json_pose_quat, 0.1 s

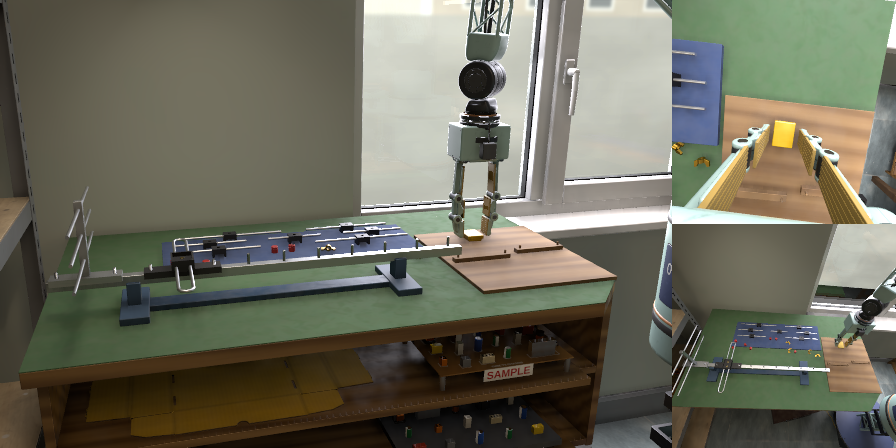R 370 -412 842, 0 0 -100, -100 1 0, 56. Base. Camera 1046 933 1293, -23 -93 -29, -97 24 0
{"arm": {"position": [0.370, -0.412, 0.842], "rotation": [0.002, 0.705, -0.710, -0.001], "gripper": 0.056}, "base": [0.000, 0.000, 0.000]}

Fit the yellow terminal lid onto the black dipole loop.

{"arm": {"position": [0.370, -0.413, 0.842], "gripper": 0.016}}
